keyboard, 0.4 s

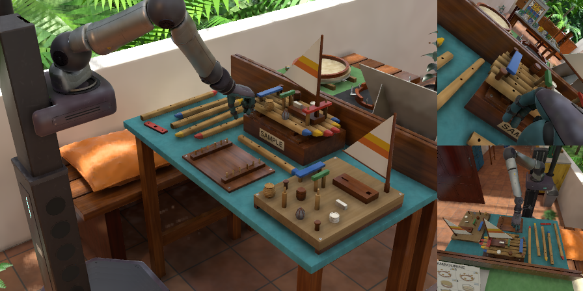R 55 860 1690, 8 99 6, 80 -10 59, 30, tips 15 24 125, 24 69 125, 6 69 125, -10 40 66, -21 39 60. Base. Camera 986, -1 50 86, 100 3 0

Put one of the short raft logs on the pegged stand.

> d53 f43 s65 i1 l1
